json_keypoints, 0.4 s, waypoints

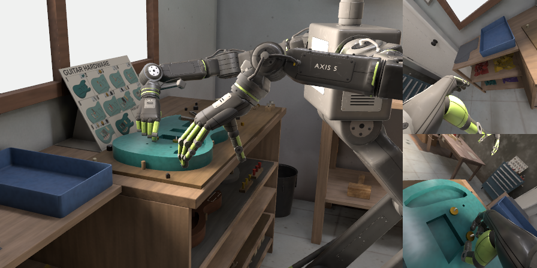R 577 -97 51, -1 0 -100, -2 100 0, 14, tips 17 27 107, 18 67 107, 7 44 72, -10 41 63, -22 41 56. L 419 421 184, 0 0 -100, -99 -11 0, 96, tips 15 12 123, 21 -106 124, 4 -106 125, -13 -107 122, -28 -104 102. Base. Camera 468 1281 496, -3 -96 -29, -100 3 1
{"right": {"points": [577.4, -97.1, 170.8, 577.1, -114.0, 50.8, 576.4, -80.2, 50.8], "thumb": [16.8, 26.6, 106.6], "index": [17.6, 67.4, 107.3], "middle": [6.5, 43.6, 72.1], "ring": [-9.5, 40.6, 63.3], "little": [-21.9, 40.6, 56.1]}, "left": {"points": [419.0, 420.5, 303.7, 361.1, 414.1, 183.9, 476.3, 427.4, 183.6], "thumb": [15.0, 12.0, 123.1], "index": [21.1, -105.7, 124.2], "middle": [4.0, -106.2, 125.3], "ring": [-12.5, -106.9, 121.5], "little": [-28.1, -104.4, 102.2]}, "base": [0.0, 0.0, 0.000]}

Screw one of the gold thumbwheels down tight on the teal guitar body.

{"right": {"points": [577.9, -96.0, 171.6, 581.6, -112.2, 51.5, 572.5, -79.9, 51.6], "thumb": [16.8, 26.7, 106.6], "index": [17.3, 67.1, 107.7], "middle": [6.5, 43.7, 73.8], "ring": [-9.5, 40.6, 65.0], "little": [-20.9, 39.3, 59.0]}, "left": {"points": [419.1, 421.2, 303.8, 361.2, 414.6, 183.9, 476.4, 427.9, 183.7]}}
